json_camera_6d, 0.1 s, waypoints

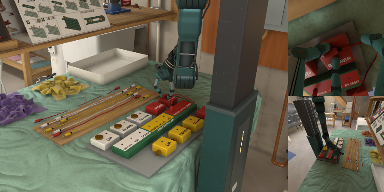R 113 -11 1695, 2 88 47, 100 -2 -2, 55, tips 0 -22 153, 53 31 152, -20 12 153. Base. Camera 1549, 2 -91 -42
{"arm": {"position": [0.113, -0.011, 1.695], "rotation": [0.007, -0.474, 0.881, 1.000, -0.015, -0.016], "gripper": 0.055, "thumb": [0.000, -0.022, 0.153], "index": [0.053, 0.031, 0.152], "middle": [-0.020, 0.012, 0.153]}, "base": [0.000, 0.000, 0.000]}

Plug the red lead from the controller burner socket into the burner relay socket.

{"arm": {"position": [0.113, -0.007, 1.697], "rotation": [0.003, -0.474, 0.880, 1.000, -0.022, -0.015], "gripper": 0.031, "thumb": [0.000, 0.001, 0.145], "index": [0.054, 0.030, 0.152], "middle": [-0.001, 0.001, 0.143]}, "base": [0.001, 0.000, 0.001]}
